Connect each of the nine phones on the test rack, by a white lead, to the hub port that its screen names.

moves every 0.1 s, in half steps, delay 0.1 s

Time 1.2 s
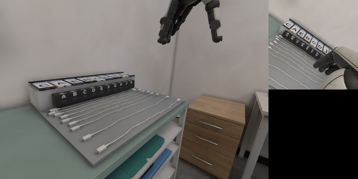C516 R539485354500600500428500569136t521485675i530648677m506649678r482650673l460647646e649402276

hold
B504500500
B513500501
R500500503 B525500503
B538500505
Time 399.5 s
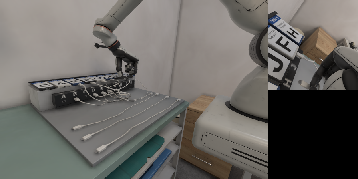C516 R492537439511599494576495565000t524555655i527572657m509564589r485561579l469559572e539427367

R491500517
R496500507
Rt504518491i504483489
R501498499t503514493i503487491m500500499r500501499
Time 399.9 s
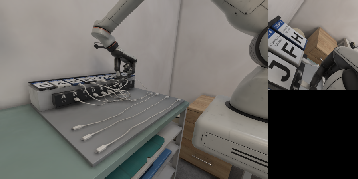C516 R490538442511599494577496564000t524555655i527572657m509564589r485561579l469559572e537429369

Rt502509495i502491494l500501499
hold
Rt502507497i502493496m500500501l501500501
Rt501504498i501495497m500499504r500498503l502498503
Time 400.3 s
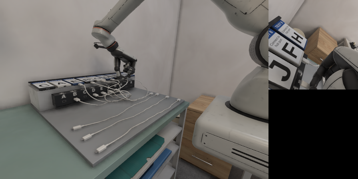C516 R490538442511599494577496564000t524555655i527572657m509564588r486562579l468560571e537429369

R501498499m500498506r500498505l502498505
Rm500498506r500498505l501498505
hold
Rt501506498i501494497r500499502
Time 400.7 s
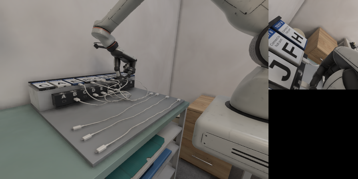C516 R490538442511599494577496564000t524555655i527572657m509562594r486560584l469557576e537429368

Rr500499500
R500498500t501507497i501493496m500501500r500500499l501500499
R499496501t502507496m500501499l501501499
R497494503t502508496i502492495m500501498r500501498l501501498
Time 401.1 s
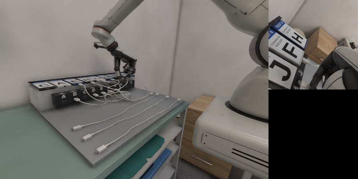C516 R489538442511599494577496564000t523555655i527572657m509562594r486559584l469557576e537429369

R494496505m500501498r500501498l500501498
R493498507t502509495i502491494m500501498r500501497
R496500507t502510495m500501497l500501498
R497500506500498503500r499501498
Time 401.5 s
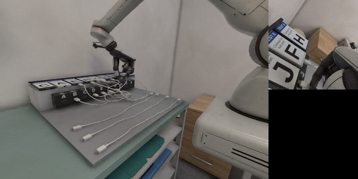C516 R488537443511599494577495564000t524555655i527572657m509564592r486560582l469558574e536430369

R498500507503494509500m500500498r499501498
R498500507502494511500t502511494i502489493
R497500506502494511500t502508496i502491495m500499500r500499500
R494500508t502507497i502493496m500499503r500499502l501499502
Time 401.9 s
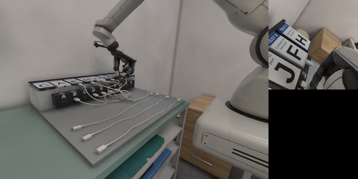C516 R487538444505600496574499567000t523555655i527572657m509564590r485561580l469559573e539428368

R491496511t502506497i501494496m500499504r500499503l501499503
R488496511m500499505r500499504l501498504
R488496511i501493496m500499504r500499504l501499503
R493498507t503507496i502492495m500500504
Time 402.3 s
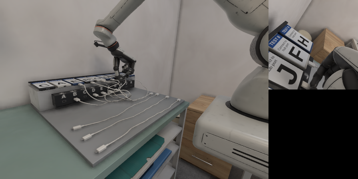C516 R486538445504600496574500567000t522555655i527573657m510562595r486559585l469557577e538428369

R493496507l501500501
hold
Rt503509496i501490494
hold
R494498505t503510495i502489493m500500499r500500499
R499498501
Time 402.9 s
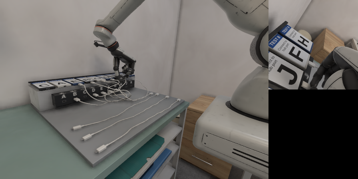C516 R486538445504600496574500567000t522555655i527573657m510562597r486559586l470557578e538428369

R500496500t504509495i502491494
Rt503503498i501499497m499500503r500500503l500500502
Rt502496499i499508499m499499508r500498507
Rt502493500i498511500l500499502
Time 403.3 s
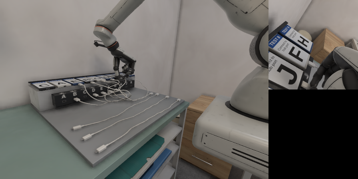C516 R486538445504600496574500567000t522556654i527574656m509562598r486559587l469557579e539428369

Rt502492501i498512501m500499505r500498505l500500502
Rt502494501i499506501m500500502r500500503l500500502
R503498500l501500502
Rt501500500i500499500l501500502
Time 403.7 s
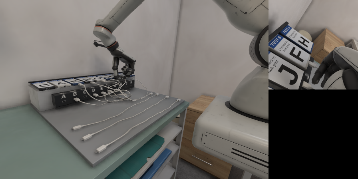C516 R486538445504600496574500568004t524548655i525585657m509561605r486557594l469557581e539428369

Rt500501500l501500502
Rt500502500l500500502
Rl500499502
R503494497
R504488496
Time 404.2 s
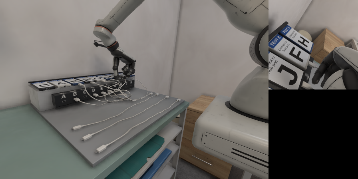C516 R486538445504600496574500568003t525549655i525585657m509561605r486557594l469556585e539428369

R506480497l501500500
R510474493
R517468486
R520472484500502500500
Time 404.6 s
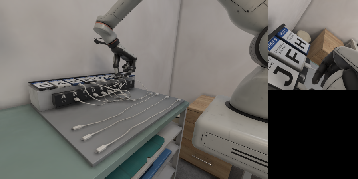C516 R487534444504600496574500568003t525549655i525585657m509561605r486557594l470556585e540426367

R520486487501508499500
R526498484501518499500
R538500476503526497500
R546498470504532496500
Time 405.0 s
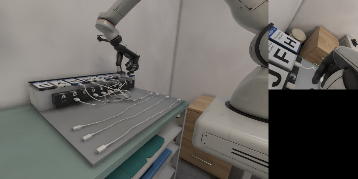C516 R494531440504600498581498558003t525549655i525585657m509561605r486557594l470556585e544422365

R548498466503536494500
R551498466502538496500
R553500466502538496500
R552502471502538493500
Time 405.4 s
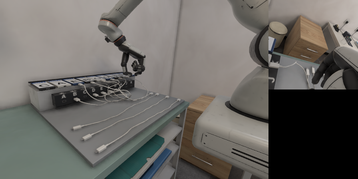C516 R503531433505600499593495536003t525549655i525585657m509561605r486557594l470556585e545421364

R552506479502538493500
R553512489500538494500
R554518499500538494500
R548526507500536494500
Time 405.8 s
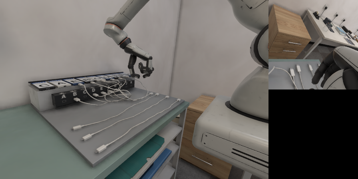C516 R515533429509600499599491505003t525549655i525585657m509561605r486557594l470556585e547421368

R543534511500536494500
R536540513499538493500
R528544515500538494500
R521546519500536494500
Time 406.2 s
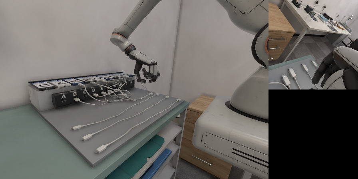C516 R523542432513599496596487477003t525549655i525585657m509561605r486557594l470556585e545428377

R515544519499534496500
R509538519500528497500
R505526514501520499500
R501512507500510500500
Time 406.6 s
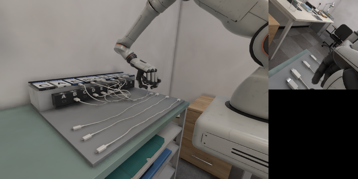C516 R525550436515599493589484458003t525549655i525585657m509561605r486557594l470556585e543436384

hold
hold
hold
R508496506501506501500
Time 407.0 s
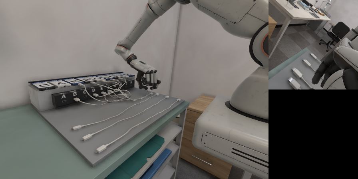C516 R525551436514599492588484455003t525549655i525585657m509561605r486557594l470556585e543438386

R518494513501514501500
R532494525503522503500
R538494535503526506500
R535500541501522504500
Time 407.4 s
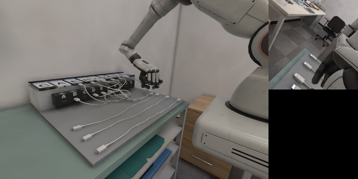C516 R531550441511599492581486443003t525549655i525585657m509561605r486557594l470556585e547439390

R527506541501514501500
R514516536
R506520530
R498522516
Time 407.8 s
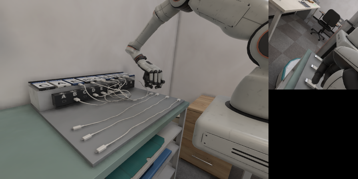C516 R534553449510599491577487438003t525549655i525585657m509561605r486557594l470556585e549443395

R493518501
R486512488
R482504481
R481500477
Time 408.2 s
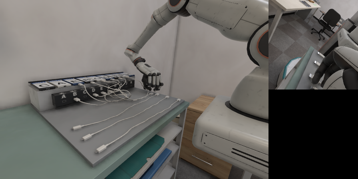C516 R531556448510599492577487438003t525549655i525585657m509561605r486557594l470556585e547446396

R481498477
R481498477
R481498477
R482498475
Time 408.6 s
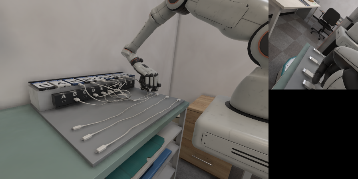C516 R527556444510599492577487438003t525549655i525585657m509561605r486557594l470556585e545445394

R485498475
R491498478
R496498484
R505498490
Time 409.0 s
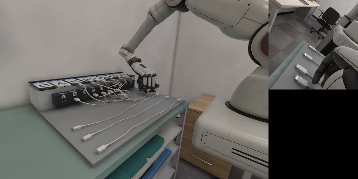C516 R525556439510599492577487438003t525549655i525585657m509561605r486557594l470556585e544443392

R509498497
hold
hold
R501498499
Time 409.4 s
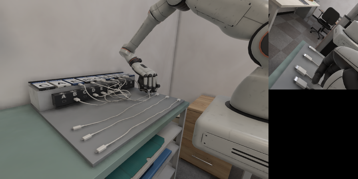C516 R525556439510599492577487438003t525549655i525585657m509561605r486557594l470556585e544443392

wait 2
R503504500497502497500
R504510502496502496500
R504518502
R504522499499500499500
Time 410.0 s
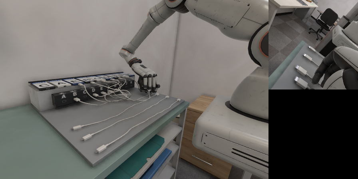C516 R526557439512599490576485437003t525549655i525585657m509561605r486557594l470556585e544445393

R501520499
R501516499
Rt500498502
Rt500499503i500497500
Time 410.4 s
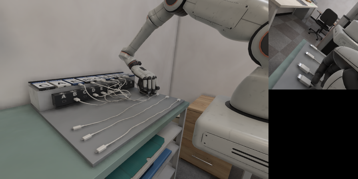C516 R526560440512599490576485437000t524552652i525585657m509561605r486557594l470556585e543447394

Rt500501503i501495500
hold
Rt500502502i501494499
Ri500494500
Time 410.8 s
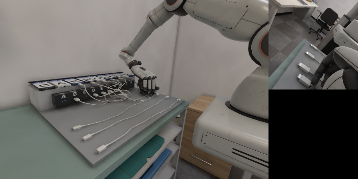C516 R525560440512599490576485437000t524553653i526581657m509561605r486557594l470556585e543447394

hold
Rt500501502i500495500
Rt500502502i501495500
Ri501495500
Rt500503501i501494499
Rt500503501
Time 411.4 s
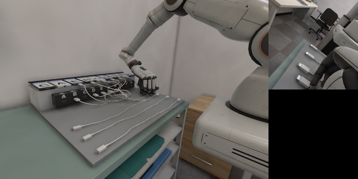C516 R526560440512599490576485437000t524554654i526578657m509561605r486557594l470556585e543447394

Rt500503501
Rt500503501i500495499
Rt500503501i500499500
Rt500498501
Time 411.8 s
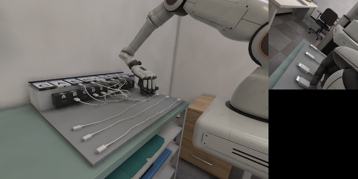C516 R526560440512599490576485437000t524556654i526576657m509561605r486557594l470556585e543447394

Rt501502499i501496498m500501499r500500498l500500499
Rm500501497r500500497l500500498
Rr500500496l500500497
Rm500500497
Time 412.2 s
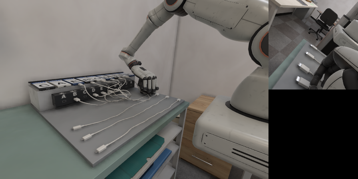C516 R526560440512599490576484437000t524556653i527576656m509562603r486557592l470556583e543447394

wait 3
R504510496
R504502496
R504492496
R504482496r500501499l501501499
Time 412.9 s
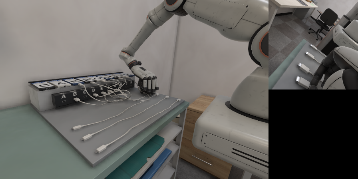C516 R526560439512599490576484437000t524556653i527575656m509562601r486557590l470556581e543447394

R503472497
R503464497i500496498m500500499r500501498
R504464496t500504499m500500497r500501497l500500498
R504478496t500503499i500497499m500500497
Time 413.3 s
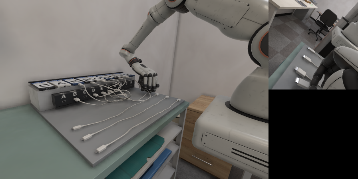C516 R526555439512599490576484437000t525556654i527574656m509562600r486558589l470557581e544444392

R503492497
hold
Ri501496498
R501498499
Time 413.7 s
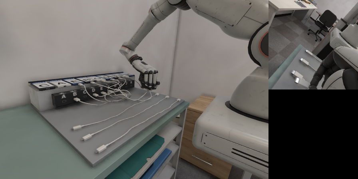C516 R527552438512599489576484437000t524556654i527574657m509562598r486558587l470557579e545442392

R504496499500496500500
R507492496500490500500
R513486493501484499500
R519480491501476499500t500504498m500500499r499500499l500500499
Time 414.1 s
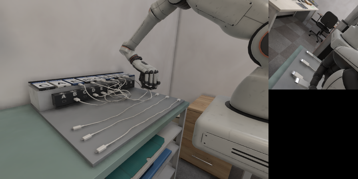C516 R528551438513599490579484441000t524556654i527574657m509562598r486558587l470557579e545439390

R522478488501470499500i501495498
R522476485501466499500i500496498
R516478479501464499500t500503499m500500501l501500500
R511482473501464499500r500500501l501500501
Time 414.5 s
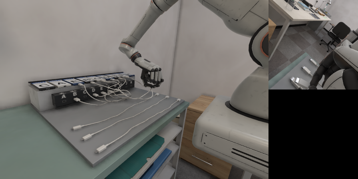C516 R532547436515599494591484461000t524556654i527574657m509562597r485558586l469557578e547430382

R501486472501464499500m500500502r500500502
R492488471501464499500l501500502
R484494480500466500500m499500502
R475498488500466500500r500500501
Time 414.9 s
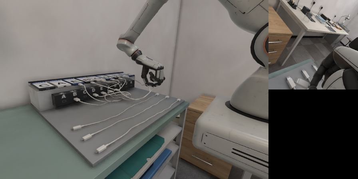C516 R532544431516599499598485484000t524555655i527574657m509562598r486558588l470557579e548424374

R470502495503464500500
R466504499503464500500
R466504502501466501500
R464504506501464501500
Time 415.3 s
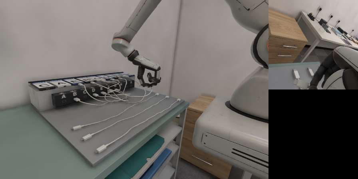C516 R524545430515599505598484514000t524556654i527574657m509561599r486558589l470557580e546422367

R467506509501464501500
R470508512501464501500
R473510515500464503500
R473512517501464504500
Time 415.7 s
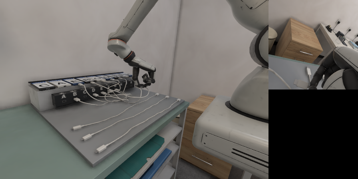C516 R517547433513599509590485540000t524556654i527574657m509561599r486558589l470557580e545421364

R473512517503466503500
R473510517503468503500
R471510519500472503500
R472510520500478503500
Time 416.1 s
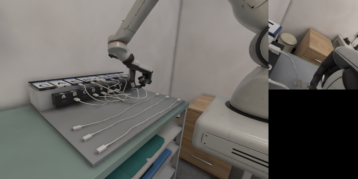C516 R510550437509599512577486562000t524556654i527574657m509561599r486558589l470557580e544421363

R477508522501486501500
R481506521
R487502515501498501500
R493502507
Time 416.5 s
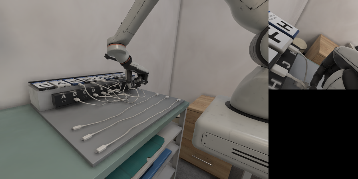C516 R505552441508599513572486568000t524556654i527574657m509561599r486558589l470557580e542423365

R497500503m500501500r500500499l500500499
R500500500501500501500m500501499
hold
Rr500500499l501500499
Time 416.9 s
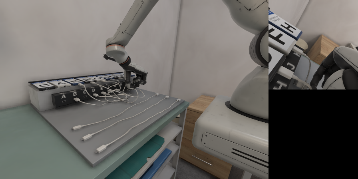C516 R504552442507599513572486568000t524556654i527574657m509562598r486558588l469557579e542424365

hold
R503498500500500506500
R503498500500500511500
R506498500498498518500
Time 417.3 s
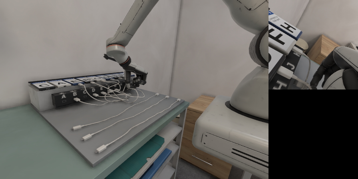C516 R503552442504599513572488568000t524556655i527574657m509562598r486558587l470557579e543422365

R507498502498496527500
R507498502498496530500
R507500499498496532500
R507500499496496534500l500500501
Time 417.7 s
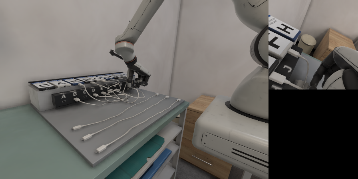C516 R503553443485598512571502570000t524556655i527574657m509562598r486558587l470557579e552416363

R507500502498498532500m500500501r500500501
R507500502496498531500
R506500500496496528500m500500502r500500501l501500501
R506498500499496523500r500500501
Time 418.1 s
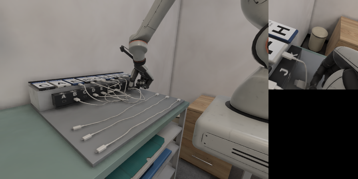C516 R503553443464593510567519572000t524556655i527574657m509562598r486558588l469557580e558413362

R504498499500498514500
R504498499498500507500
hold
Rm500500499r500500499
